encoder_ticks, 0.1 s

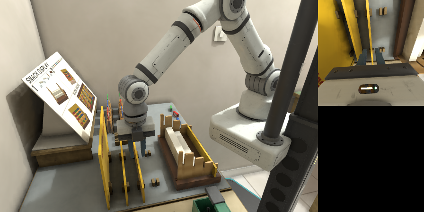R joints -81 39 92 0 49 105, 154 577 109, 0 0 -100, -42 -91 0, 25. Torso joints 495. Base. Camera -288 836 537, 70 -55 -45, -62 -79 0
1129,2497,3096,2049,2600,3246,25,495,0,0,2048

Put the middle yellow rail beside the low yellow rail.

1128,2506,3099,2049,2588,3247,25,495,0,0,2048
